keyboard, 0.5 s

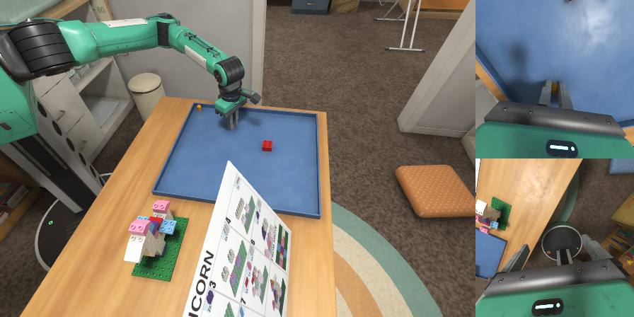R -506 297 137, 0 100 0, -87 0 -49, 110. L -38 595 659, 0 100 1, -65 0 -76, 15. Base. Camera 1398, -2 77 64, 100 3 0

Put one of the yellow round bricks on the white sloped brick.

L> a3 r40 s10 e1 x15
